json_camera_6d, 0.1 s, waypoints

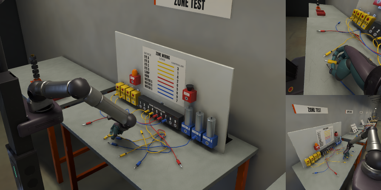R -187 253 1814, -45 82 36, -8 -44 90, 1, tips 17 34 106, 21 56 108, 7 45 62, -10 43 55, -22 42 50. Base. Camera 1077, -2 -89 -45
{"arm": {"position": [-0.187, 0.253, 1.814], "rotation": [-0.891, -0.370, -0.264, -0.083, -0.438, 0.895], "gripper": 0.001, "thumb": [0.017, 0.034, 0.106], "index": [0.021, 0.056, 0.108], "middle": [0.007, 0.045, 0.062], "ring": [-0.010, 0.043, 0.055], "little": [-0.022, 0.042, 0.050]}, "base": [0.000, 0.000, 0.000]}

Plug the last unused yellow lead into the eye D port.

{"arm": {"position": [-0.219, 0.213, 1.859], "rotation": [-0.857, -0.515, 0.009, 0.271, -0.434, 0.859], "gripper": 0.001, "thumb": [0.020, 0.053, 0.095], "index": [0.022, 0.039, 0.096], "middle": [0.007, 0.045, 0.062], "ring": [-0.010, 0.044, 0.055], "little": [-0.022, 0.042, 0.050]}, "base": [0.000, 0.000, 0.000]}
